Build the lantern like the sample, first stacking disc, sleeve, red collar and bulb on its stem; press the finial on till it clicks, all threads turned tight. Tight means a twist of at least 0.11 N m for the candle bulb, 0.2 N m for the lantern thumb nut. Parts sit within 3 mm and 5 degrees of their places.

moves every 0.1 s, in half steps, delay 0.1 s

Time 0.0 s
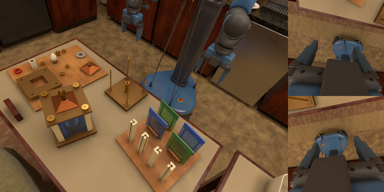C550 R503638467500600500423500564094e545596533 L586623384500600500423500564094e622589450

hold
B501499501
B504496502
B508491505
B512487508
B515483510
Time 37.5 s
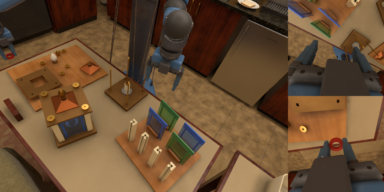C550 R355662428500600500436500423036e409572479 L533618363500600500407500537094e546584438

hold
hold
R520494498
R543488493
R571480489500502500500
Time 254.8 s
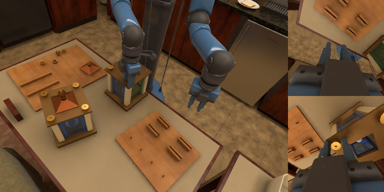C550 R504645385500600501433500574034e485584462 L571638353500600500407500538028e573590432

R500500500500386500500
R500498500500388500500
R500500502500388500500
R500500500500386500500
R500500500500386498500
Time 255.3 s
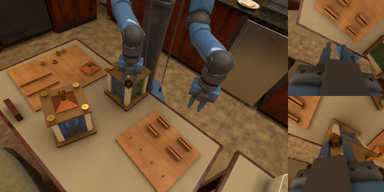C550 R504645385500600501401500486034e485584462 L571638353500600500407500538028e573590432

R500498500500388498500
R498500500500388500500
R500500500500386500500
R500498502500386500500
R500498502500388500500
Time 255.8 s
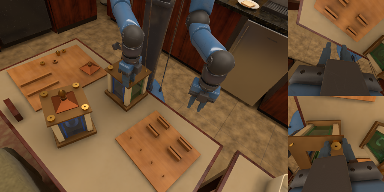C550 R504645385500600501465501406034e485584462 L571638353500600500407500538028e573590432

R500500500500388500500
R500500500500386500500
R500500500500394500480
R500500500500436500500
R500500500500478500500
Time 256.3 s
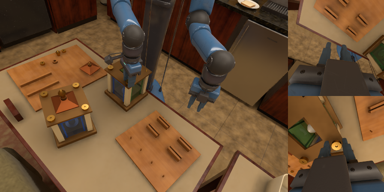C550 R504645385500600501560501420034e485584462 L571638353500600500407500538028e573590432

hold
hold
hold
R500498502500508500500
R500498502500548500500
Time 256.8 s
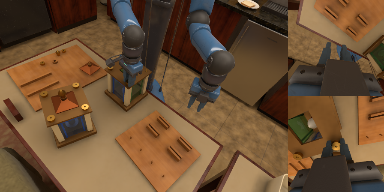C550 R504645385500600501561501421023e485584462 L571638353500600500407500538028e573590432

R500498502500590500500
R498498502500608500500
R498498502500612500500
R498498502500614500500
R498498502500614502500
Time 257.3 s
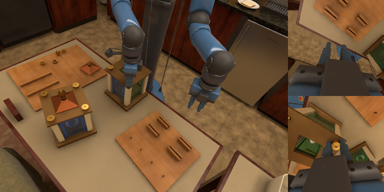C550 R504645385500600501480501402023e485584462 L571638353500600500407500538028e573590432

R498498502500614502500
R498498502500612502500
R498498502500612502500
R498498502500614502500
R498498502500614502500
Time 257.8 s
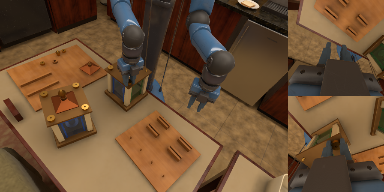C550 R504645385500600501404500471023e485584462 L571638353500600500407500538028e573590432

R500498502500612502500
R500498502500612502500
R500498502500614502500
R500498502500614502500
R500498502500612502500
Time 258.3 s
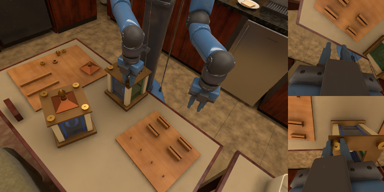C550 R504645385500600501429500570023e485584462 L571638353500600500407500538028e573590432

R500498502500612502500
R500498502500614500500
R500498502500614500500
R500498502500614502500
R500498502500614502500
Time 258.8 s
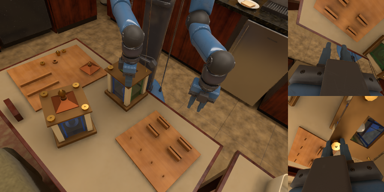C550 R504645385500600500527500596023e485584462 L571638353500600500407500538028e573590432

R500498502500604500500
R500498502500566500500
hold
hold
hold
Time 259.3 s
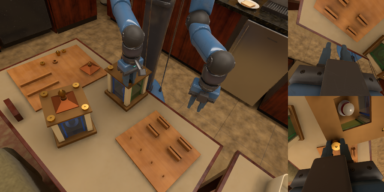C550 R504645385500600500578500563023e485584462 L571638353500600500407500538028e573590432

R500498502500500500511
hold
hold
hold
hold
hold
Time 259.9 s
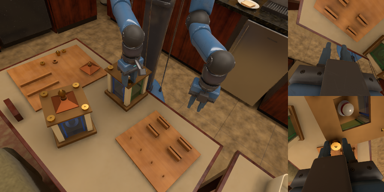C550 R504645385500600500578500563034e485584463 L571638353500600500407500538028e573590432

R500500500500474500500
R500500500500430500500
R500500500500398500500
R500500500500388500500
R500498500500388500500
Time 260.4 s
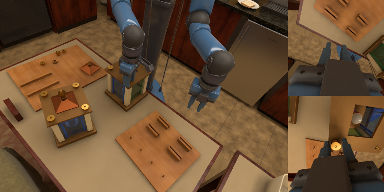C550 R504645385500600500511500599034e485584463 L571638353500600500407500538028e573590432

R500498500502388500500
R500500500502386498500
R500500500500386498500
R498500500500388500500
R500500502500386500500
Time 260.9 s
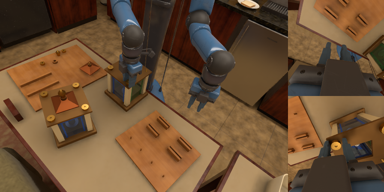C550 R504645385500600501425499566034e485584462 L571638353500600500407500538028e573590432

R500498502500386500500
R500500500500386500500
R500500500500388498500
R500498500500388498500
R500498500500388500500
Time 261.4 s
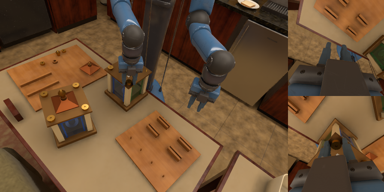C550 R504645385500600500406501466034e485584463 L571638353500600500407500538028e573590432

R500500500500386500500
R500500500500386500500
R500500500500388500500
R500498502500388500500
R500498502500386500500
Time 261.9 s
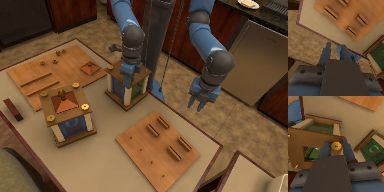C550 R504645385500600501485501401034e485584462 L571638353500600500407500538028e573590432

R500500500500386500500
R500500500500388498500
R500500500500412498481
R500500500500458500500
hold
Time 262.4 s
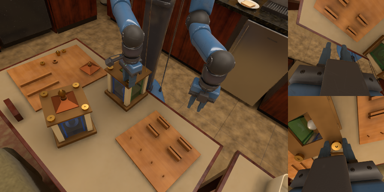C550 R504645385500600501563500422034e485584462 L571638353500600500407500538028e573590432

hold
hold
hold
hold
hold
R498500502500524500500
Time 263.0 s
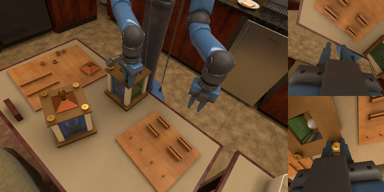C550 R504645385500600501563500422023e485584462 L571638353500600500407500538028e573590432

R498500502500568500500
R498500502500600500500
R498500502500608502500
R498500502500608502500
R498500502500610502500
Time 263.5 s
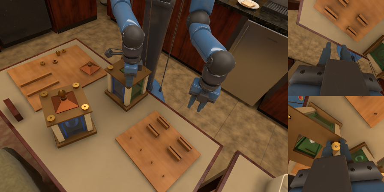C550 R504645385500600500473500404023e485584462 L571638353500600500407500538028e573590432

R498500502500610502500
R498500502500608502500
R498500502500608502500
R498500502500608500500
R498500502500610500500
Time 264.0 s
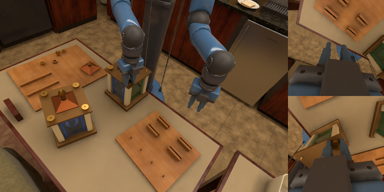C550 R504645385500600500407500464023e485584462 L571638353500600500407500538028e573590432

R499500504502610502500
R499500504502608502500
R501500504500608500500
R501500504500608500500
R501500504500608502500
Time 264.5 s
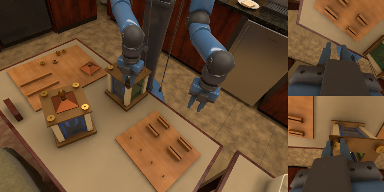C550 R504645385500600500421500562023e485584462 L571638353500600500407500538028e573590432

R501500504500610502500
R500500502502610500500
R500500502502608500500
R500500502500608502500
R500500502500584502500
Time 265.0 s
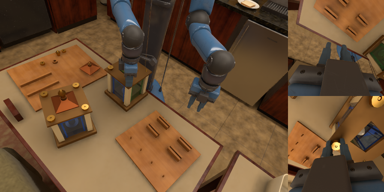C550 R504645385500600500520500598023e485584462 L571638353500600500407500538028e573590432

R500500502500542500500
hold
hold
R500500502502526500500
R500500502502546500500
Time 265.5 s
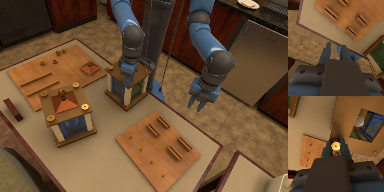C550 R504645385500600501535500594023e485584462 L571638353500600500407500538028e573590432

R500500502500534500500
R500500502500514500500
hold
hold
R500500502500504500515
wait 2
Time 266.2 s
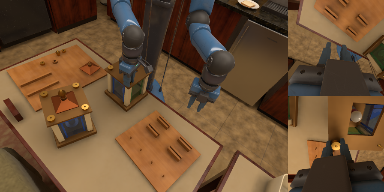C550 R504645385500600500548500588023e485584462 L571638353500600500407500538028e573590432

hold
hold
hold
R500488500
R500470500
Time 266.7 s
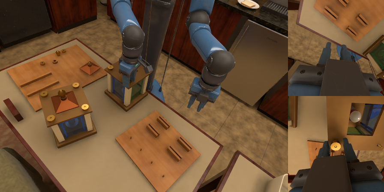C550 R504645385500600501549499587038e485584463 L571638353500600500407500538028e573590432

R493450504500494500500
R480434511500484500500
R459446520500468500500
R434476534502446500500
R416506544502432502500
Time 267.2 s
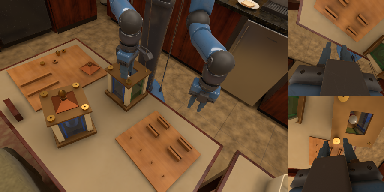C550 R498632388500600500532500595038e481587467 L571638353500600500407500538028e573590432

R408528546500426502500
R406540546500424500500
R408542546500424500500
R408542546500424502503
R408542546500424502500
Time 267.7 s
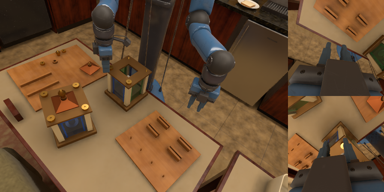C550 R472640401500600500464500593038e473593481 L571638353500600500407500538028e573590432

R408540548500424500500
R408540546500424500500
R408540546500424502500
R408542548500424502500
R408542546500424502500
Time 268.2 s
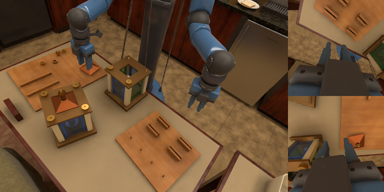C550 R447652414500600500411500546041e469595491 L571638353500600500407500538028e573590432

R408540546500424502500
R408540546500424502500
R408540546500424502500
R407540544500424500500
R405540544500424500500
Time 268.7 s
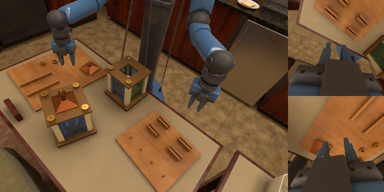C550 R422663427500600500403500477041e464595493 L571638353500600500407500538028e573590432

R406540546500424502500
R408540546500424502500
R407540544500424502503
R407538544500426502500
R415536540500432502500
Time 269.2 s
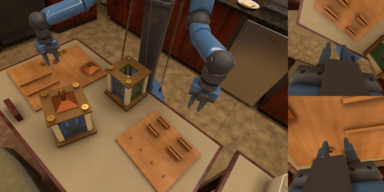C550 R397675439501600500442500419041e452592489 L571638353500600500407500538028e573590432

R428530533500442502500
R446522525500454502500
R463514517500468502500
R480506511500482502500
R493500504
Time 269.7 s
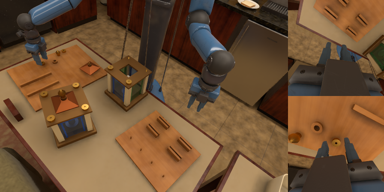C550 R381682447500600500482500402044e441587486 L570638353500600500407500538028e573590432

hold
hold
R500500500
R500502500
R500510498
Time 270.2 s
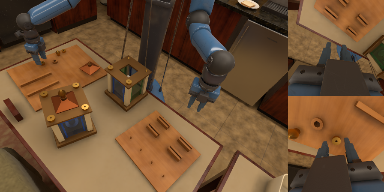C550 R381682447500600500483500401044e441587486 L571638353500600500407500538028e573590432

R502518498
R503520497
R502518498
R500510500
R500502502
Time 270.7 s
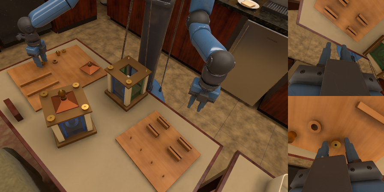C550 R381686446500600500483500401044e438586484 L571638353500600500407500538028e573590432

hold
R500500500500500500460
R500500500500500500460
R500500500500500500460
hold
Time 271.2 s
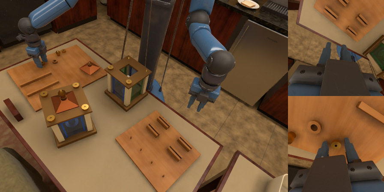C550 R381687446500600500483500401033e438586484 L571638353500600500407500538028e573590432

R500498500500500500467
R500498500
hold
hold
hold
R502480500
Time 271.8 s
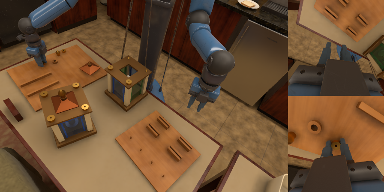C550 R381687446500600500483500401025e438586484 L571638353500600500407500538028e573590432

R506460499500496500500
R528444498500488498500
R552438494500480498500
R579446488500470500500
R599458484500460500500
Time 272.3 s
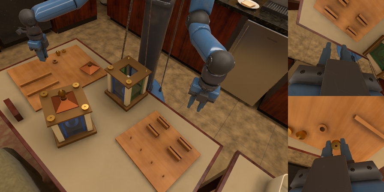C550 R391673445500600500498500400025e453593491 L571638353500600500407500538028e573590432

R607464484500456500500
R607466484500456498500
R607466484500456498500
R607466484500456498500
R607464484500456500500
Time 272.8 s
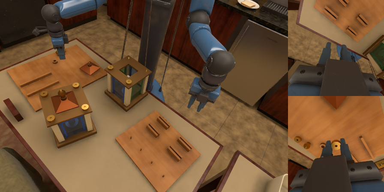C550 R423662440499600500542500409025e470596503 L571638353500600500407500538028e573590432

R607464484500456500500
R607466484500456498500
R607466484502456498500
R607466482502456498500
R609466483500454498500
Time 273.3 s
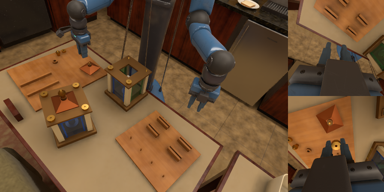C550 R452652435499600500575501434025e475596511 L571638353500600500407500538028e573590432

R607466484500456498500
R607464484500456498500
R609464481500456498500
R609466481502456498500
R607464482502456500500
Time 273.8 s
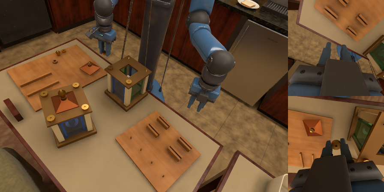C550 R478643431499600500594501466025e474596510 L571638353500600500407500538028e573590432

R605466482500456500500
R597472484500460498500
R583480487500466498500
R555500491500478498500
R526520496502490498500
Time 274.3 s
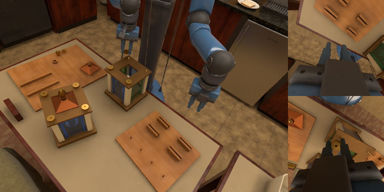C550 R502638427500600499600500499025e476596502 L571638353500600500407500538028e573590432

R508518498
hold
hold
R500500502
hold
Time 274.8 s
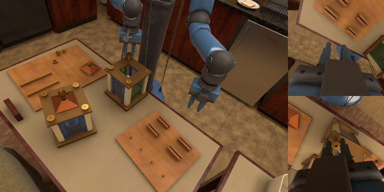C550 R502640427500600500600500499025e476596501 L571638353500600500407500538028e573590432

hold
R500502500
R498506500
R498508502
R500510502
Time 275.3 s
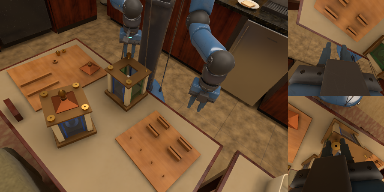C550 R502642428500600500600500499025e476596502 L571638353500600500407500538028e573590432

R502510500
R500510500
R500510500
R500510500
R500506500
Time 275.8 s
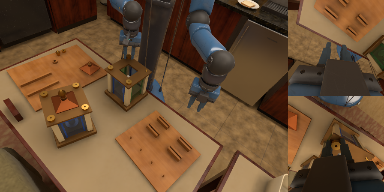C550 R502644427500600500600500499025e476596502 L571638353500600500407500538028e573590432

hold
hold
R500504500500546500500
R500504500500592500500
R500504500500610500500
R500504500500612500500
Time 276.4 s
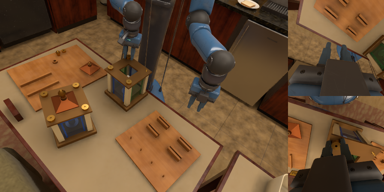C550 R502644427500600500590500457025e476596502 L571638353500600500407500538028e573590432

R500504500500614500500
R500504500500614500500
R500504500500612500500
R500504500500612500500
R500504500500614500500
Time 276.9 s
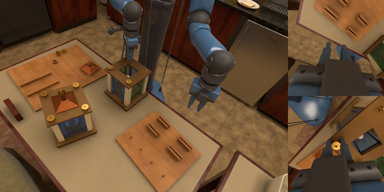C550 R502644427500600500507500400025e476596502 L571638353500600500407500538028e573590432

R500504500498614500500
R500504500498612500500
R500502500500612500500
R500502502500614500500
R500502502498614500500
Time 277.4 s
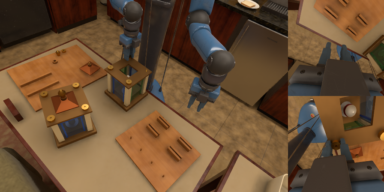C550 R502644427500600500416500445025e476596502 L571638353500600500407500538028e573590432

R500502502500614500500
R500502502500612500500
R500502502498612500500
R500502502498614500500
R500502502500614498500
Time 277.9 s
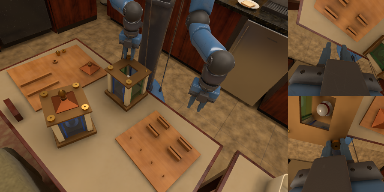C550 R502644427499600500411500546025e476596502 L571638353500600500407500538028e573590432

R500502502500614498500
R500502502500612500500
R500502502500612500500
R500502502500614498500
R500502500500614498500
